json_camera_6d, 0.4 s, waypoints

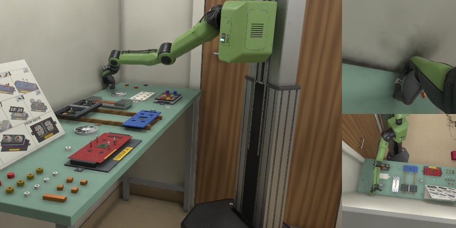R -345 -144 2052, 14 89 44, -65 -25 72, 5, tips 18 31 107, 18 59 108, 6 44 66, -10 41 58. Base. Camera 454, 3 -96 -28
{"arm": {"position": [-0.345, -0.144, 2.052], "rotation": [-0.747, 0.382, -0.544, -0.651, -0.254, 0.715], "gripper": 0.005, "thumb": [0.018, 0.031, 0.107], "index": [0.018, 0.059, 0.108], "middle": [0.006, 0.044, 0.066], "ring": [-0.010, 0.041, 0.058]}, "base": [0.000, 0.000, 0.000]}

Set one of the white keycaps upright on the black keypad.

{"arm": {"position": [-0.347, -0.161, 2.047], "rotation": [-0.748, 0.389, -0.537, -0.647, -0.249, 0.721], "gripper": 0.000, "thumb": [0.018, 0.036, 0.103], "index": [0.019, 0.054, 0.105], "middle": [0.006, 0.045, 0.063], "ring": [-0.010, 0.043, 0.056]}, "base": [0.000, 0.000, 0.000]}
